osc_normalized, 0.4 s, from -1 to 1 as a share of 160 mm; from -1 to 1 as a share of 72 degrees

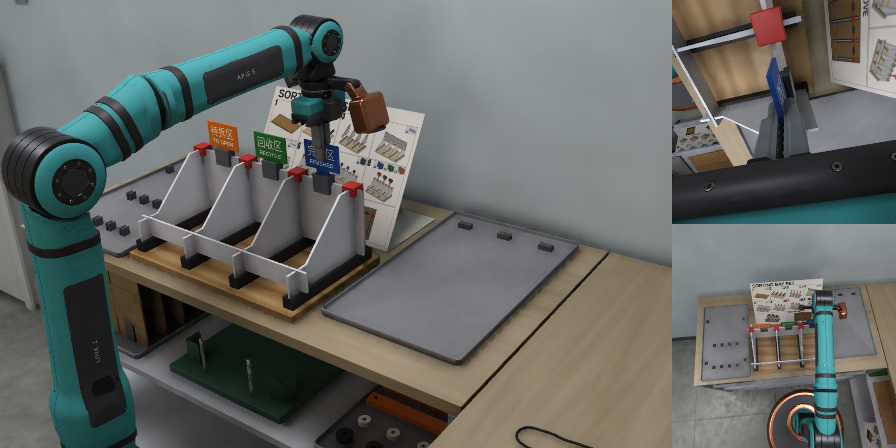R 589 -168 245, 0 0 -100, 98 -20 0, 3. Base. Camera -730 -896 827, 79 42 -44, 45 -89 -5

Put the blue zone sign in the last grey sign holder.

[0.000, 0.000, -0.033, 0.000, 0.000, 0.000, 1.00, 0.000, 0.000, 0.000]
